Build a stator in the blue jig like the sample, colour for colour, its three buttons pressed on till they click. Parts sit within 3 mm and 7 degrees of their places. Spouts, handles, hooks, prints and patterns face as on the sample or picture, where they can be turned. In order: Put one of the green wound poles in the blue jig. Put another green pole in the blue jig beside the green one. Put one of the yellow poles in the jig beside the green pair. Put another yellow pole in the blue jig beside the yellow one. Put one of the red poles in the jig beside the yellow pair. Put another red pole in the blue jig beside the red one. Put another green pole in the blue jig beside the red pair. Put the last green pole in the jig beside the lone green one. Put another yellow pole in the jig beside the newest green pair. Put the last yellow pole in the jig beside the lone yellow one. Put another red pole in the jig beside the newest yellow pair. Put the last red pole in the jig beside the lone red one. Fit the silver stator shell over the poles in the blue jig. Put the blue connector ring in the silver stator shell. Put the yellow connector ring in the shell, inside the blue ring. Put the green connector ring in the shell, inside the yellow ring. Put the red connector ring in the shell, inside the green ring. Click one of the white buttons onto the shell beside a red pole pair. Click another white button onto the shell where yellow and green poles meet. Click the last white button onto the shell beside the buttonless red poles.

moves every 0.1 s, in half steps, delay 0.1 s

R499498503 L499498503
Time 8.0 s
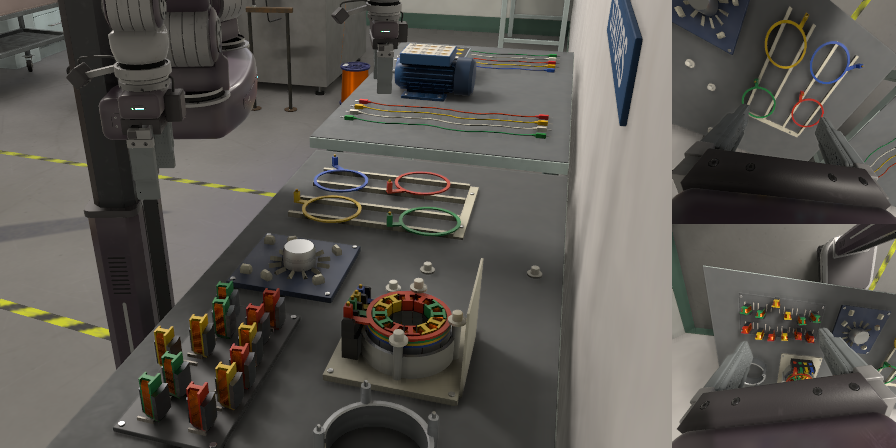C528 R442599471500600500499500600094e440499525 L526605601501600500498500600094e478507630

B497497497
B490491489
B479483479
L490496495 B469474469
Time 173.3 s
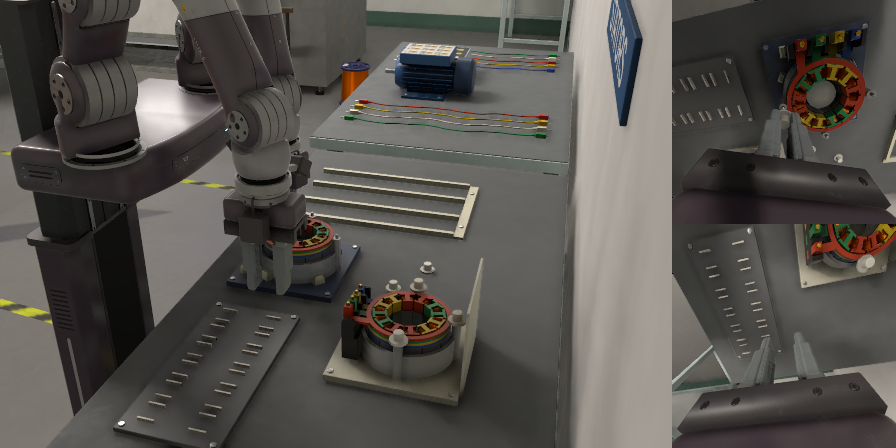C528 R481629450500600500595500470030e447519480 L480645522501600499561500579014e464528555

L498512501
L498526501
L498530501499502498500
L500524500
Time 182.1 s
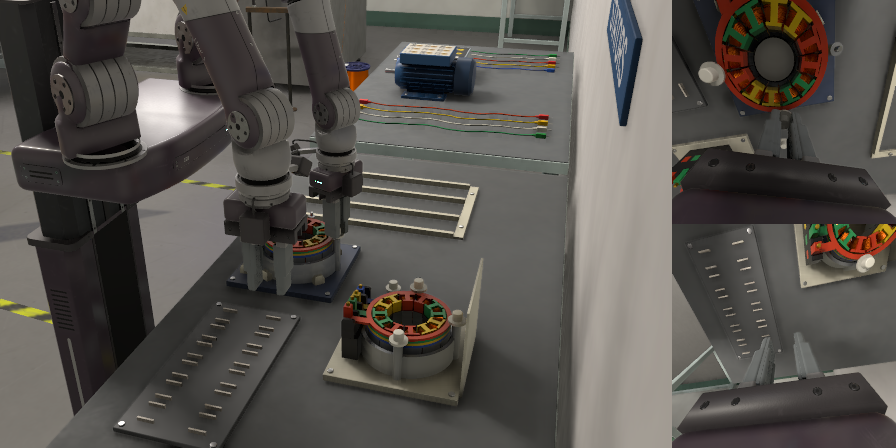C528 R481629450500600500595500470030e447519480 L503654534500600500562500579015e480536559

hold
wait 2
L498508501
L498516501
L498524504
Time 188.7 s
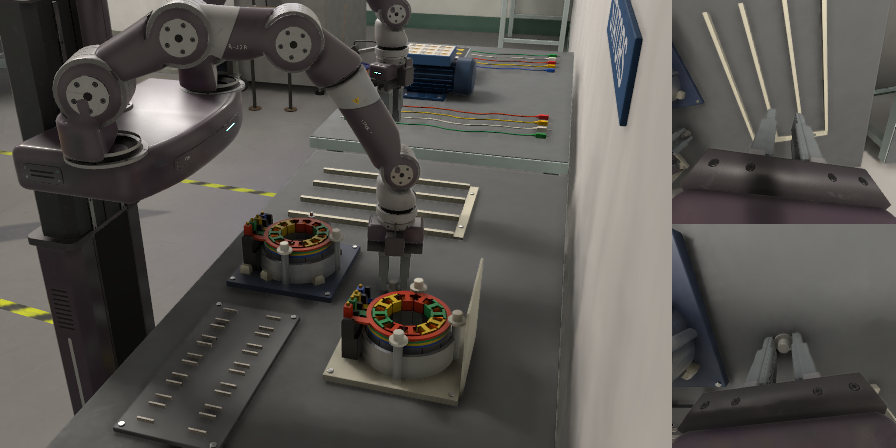C528 R529674521500600500599500487020e486562518 L532629615501600500562499579025e485520609

hold
R496496498
R496482498
R497458499
R498422501
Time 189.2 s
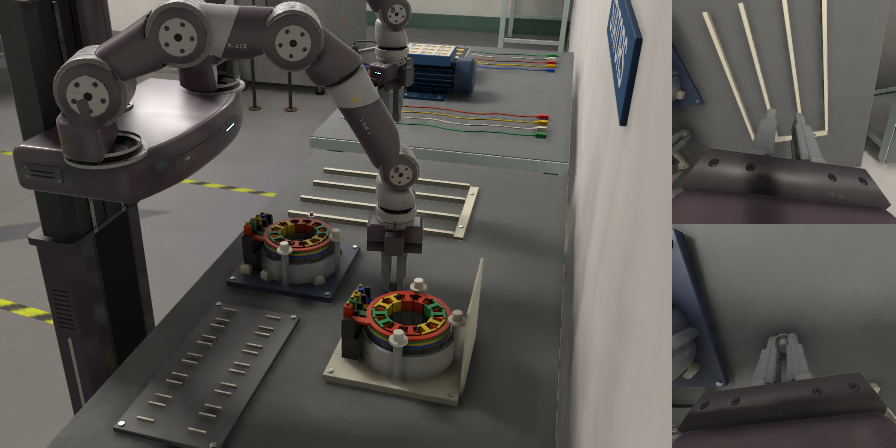C528 R529673521500600501599500487014e486561518 L532629615501600500562499579025e485520609

R495396503500496500500
R478396517498474501500
R461414535499450503500
R446448549499432503500
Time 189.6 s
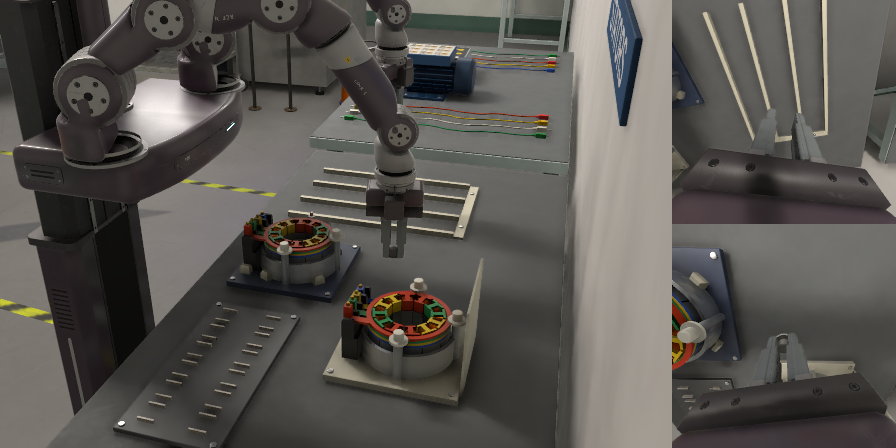C528 R527655523501600500600499494014e480546518 L532629615501600500562499579025e485520609

R437478557501420502500
R434494559501416502500
R435498561500416500500
R434500559500416500500
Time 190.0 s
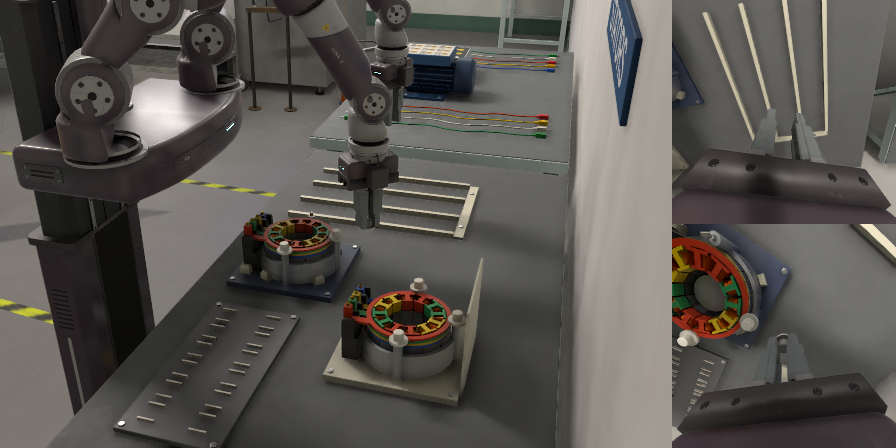C528 R515648534500600500589500546014e473537525 L532629615501600500562499579025e485520609

R434500559501414502500
R435498558501414502500
R435500558501416502500
R440502555503424501500
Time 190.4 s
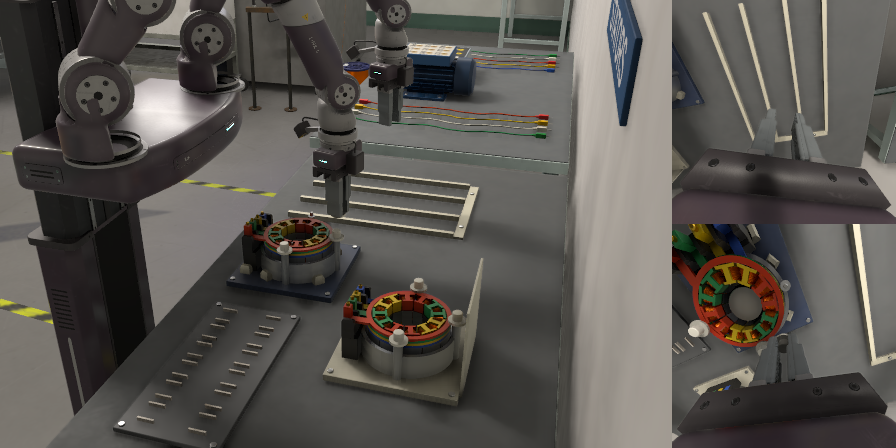C528 R502648547500600499546500589014e467533533 L532629615501600500562499579025e486520609

R448506548503434501500
R463512531501454502500
R479514519500472500500
R490510506
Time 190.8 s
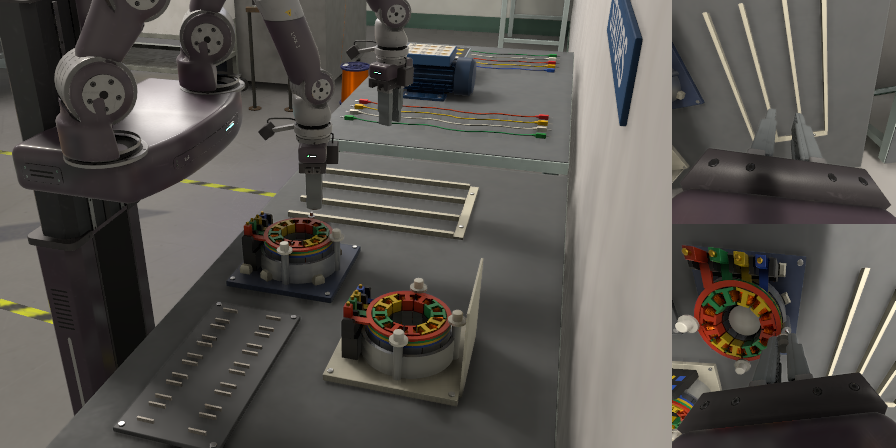C528 R492650556500600500501500600014e462532540 L532629615501600500562499579025e486520609

hold
hold
hold
R497504499
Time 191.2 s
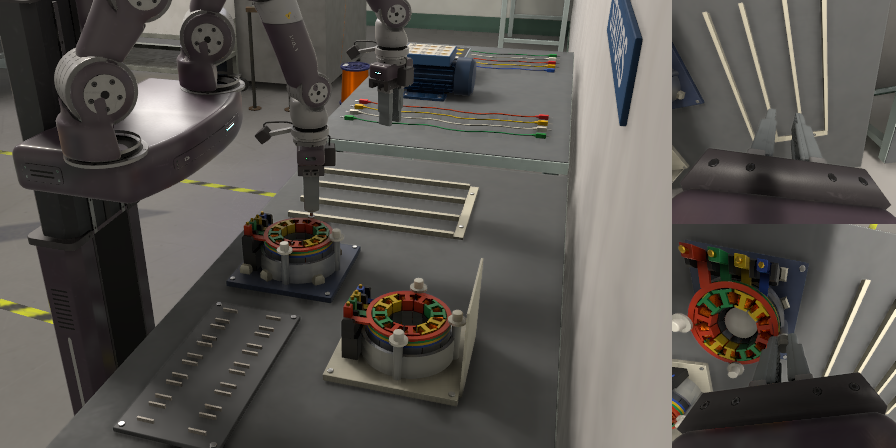C528 R491651557500600500496500600014e462533541 L532629615501600500562499579025e486520609

R497510499
R497512499
R497510499
R497510499
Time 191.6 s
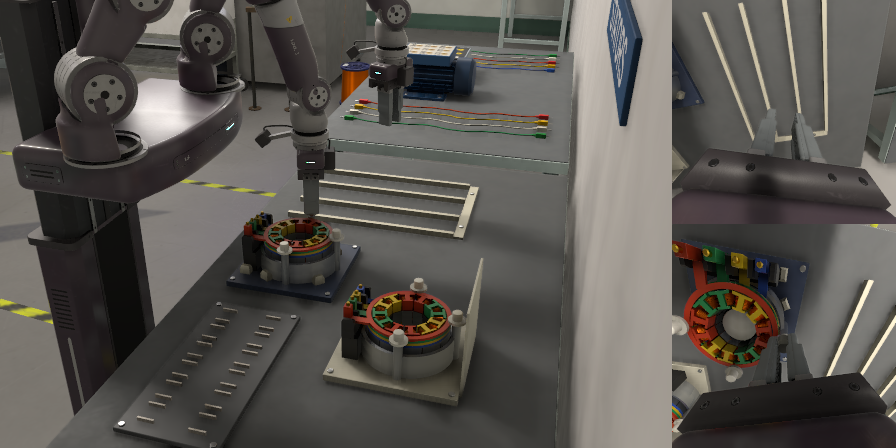C528 R491653558500600500496500600014e463534542 L532629615501600500562499579025e486520609

R496510498
hold
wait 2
R497508499
R497516499
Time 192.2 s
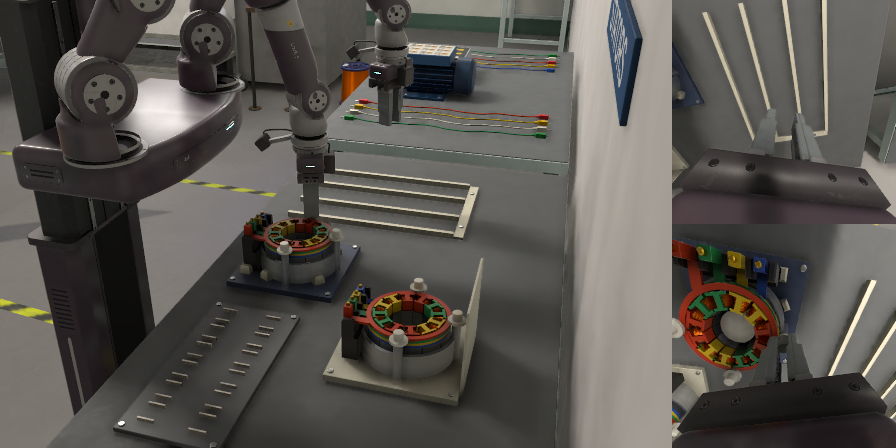C528 R491655558500600500496500600014e464536542 L532629615501600500562499579025e486520609

R497524499
R496530498
R496532498
hold
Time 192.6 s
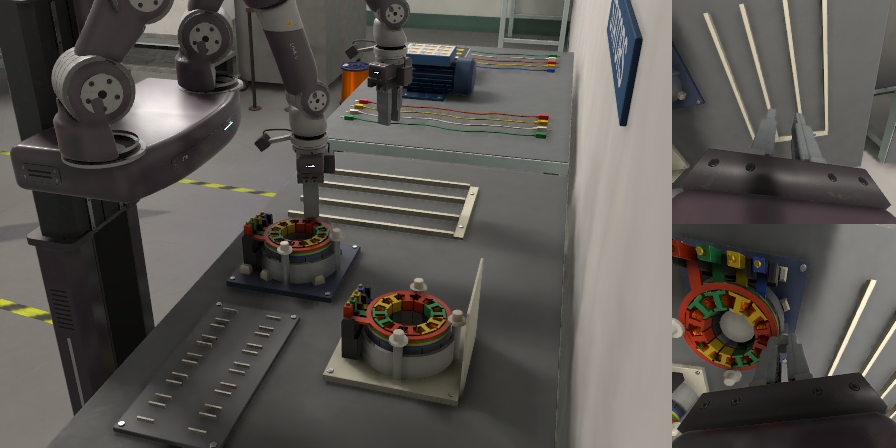C528 R491655558501600500496500600014e464536542 L532629615501600500562499579025e486520609

R496522498
R496514498
R496504498
R496496498
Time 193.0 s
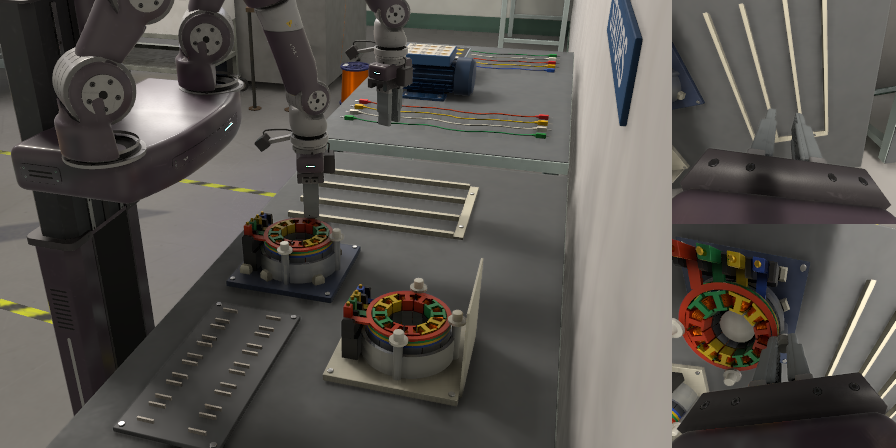C528 R491655558500600500496500600014e464536542 L532629615501600500562499579025e486520609

R497494499
hold
hold
R497494499
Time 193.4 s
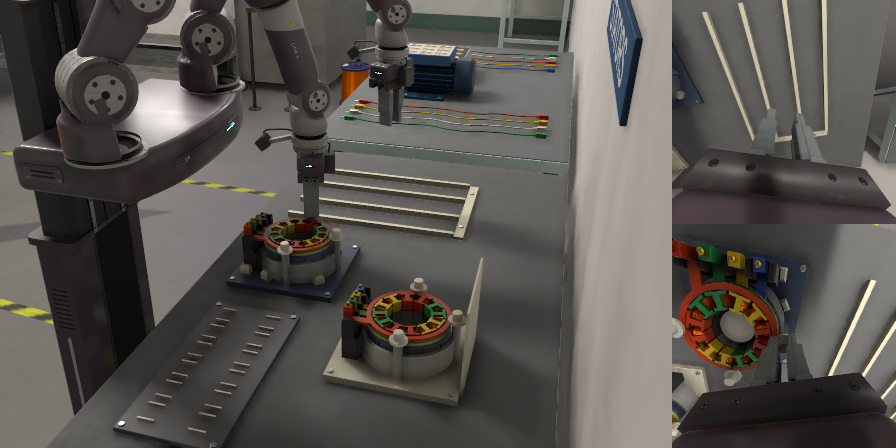C528 R491655558500600500496500600014e464536542 L532629615501600500562499579025e485520609

hold
R497494499
R497492499
hold
hold
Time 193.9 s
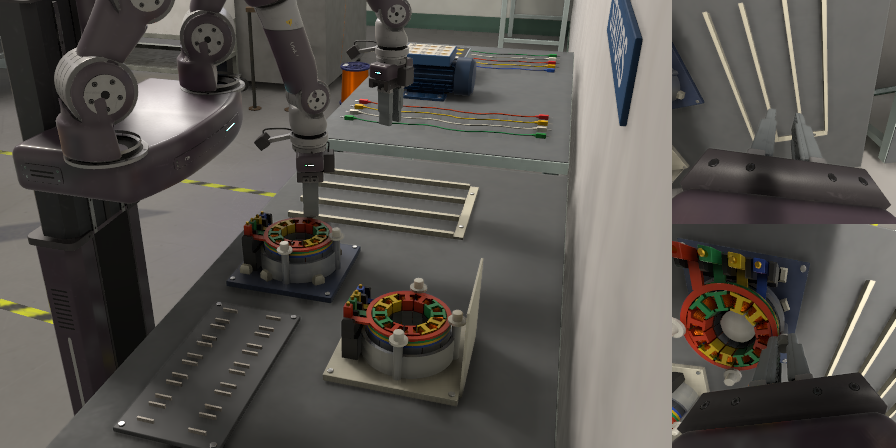C528 R491654558500600500496500600014e463535542 L532629615501600500562499579025e485520609

hold
R497500499
R497504499
hold
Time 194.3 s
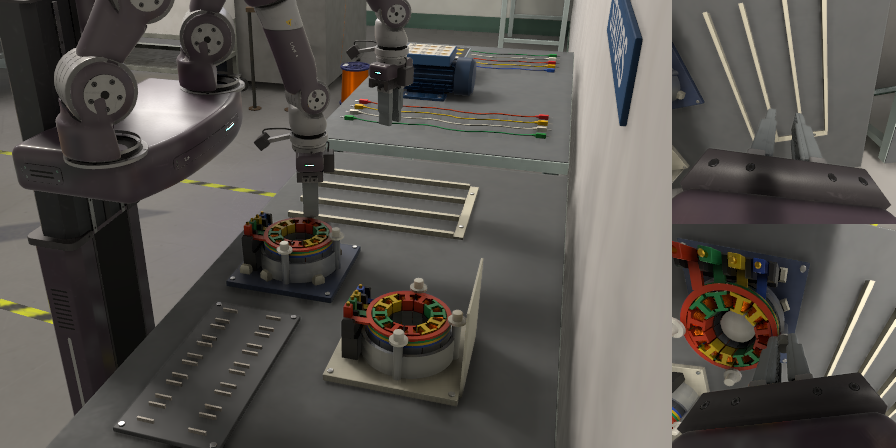C528 R491655558500600500496500600014e463535542 L532629615501600500562499579025e485520609

hold
hold
hold
R496500498500498500536
hold
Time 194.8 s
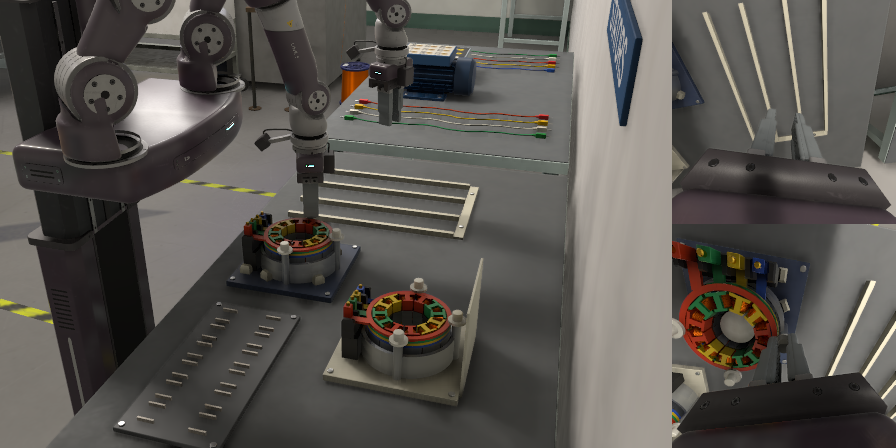C528 R491655558500600500496500600017e464536542 L532629615501600500562499579025e485520609

hold
hold
R499494498
R499478498
R497458499
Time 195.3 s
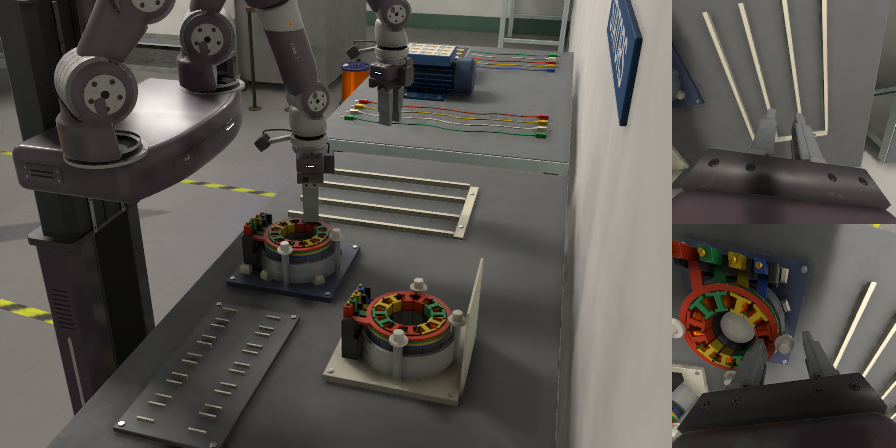C528 R491655558500600500495500600050e464536542 L532629615501600500562499579025e486520609

R494432499500502500500
R490410495
R485402491
R477406486
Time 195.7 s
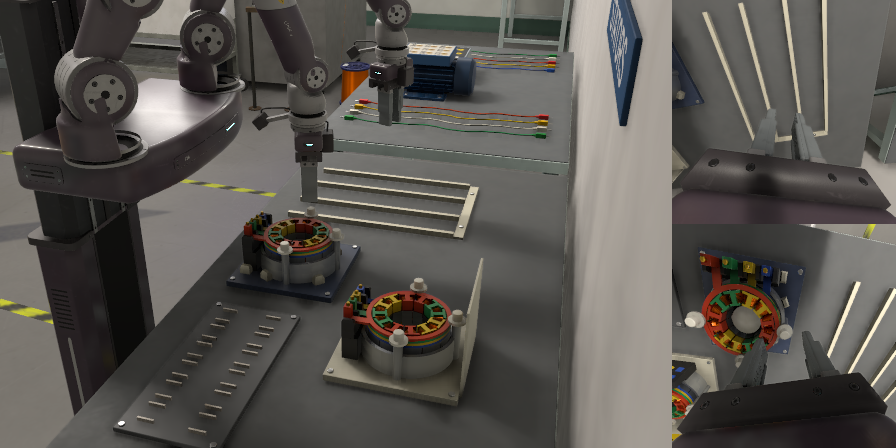C528 R490642557500600500496500600050e457526539 L532629615501600500562499579025e486520609

R478430488
R485454491
R492478495
hold
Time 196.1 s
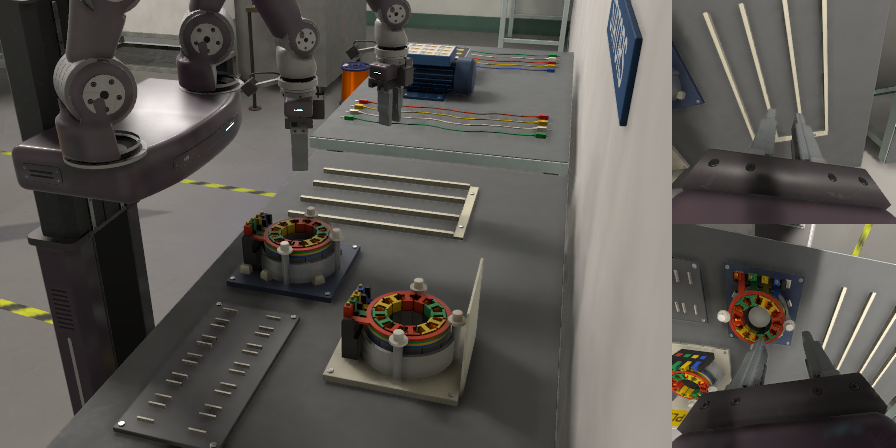C528 R486627555500600500496500600050e448516533 L532629615501600500562499579025e486520609

hold
hold
hold
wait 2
R496500498
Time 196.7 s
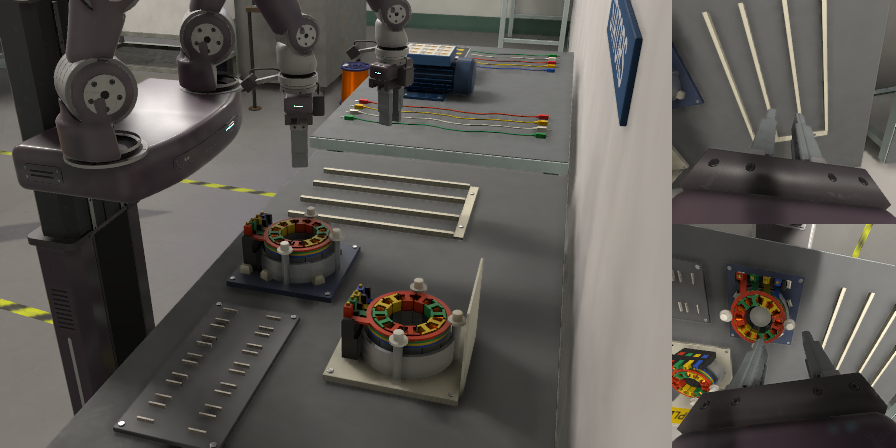C528 R486626555500600500496500600050e448516533 L532629615501600500562499579025e486520609

hold
hold
hold
hold
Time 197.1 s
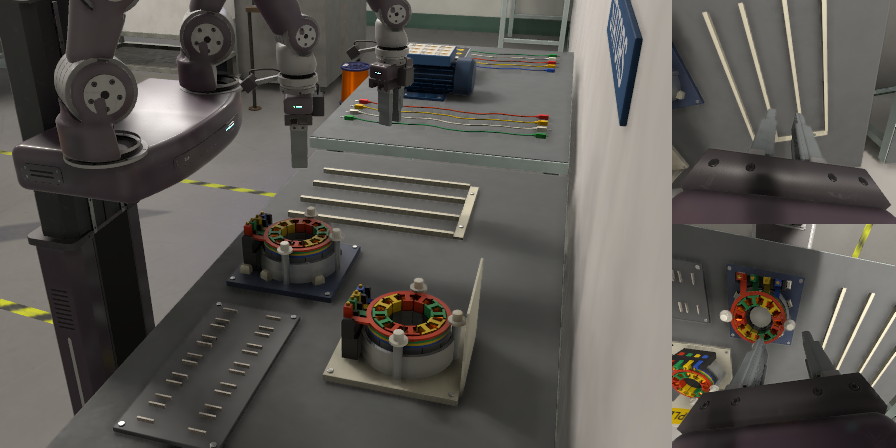C528 R486626555500600500496500600050e448516533 L532629615501600500562499579025e486520609

hold
R497498499
hold
hold
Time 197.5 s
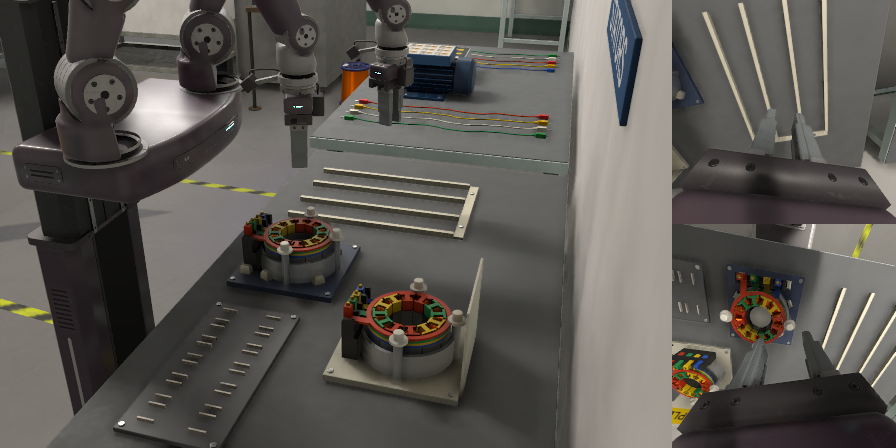C528 R486626555500600500496500600050e448516533 L532629615501600500562499579025e486520609

done
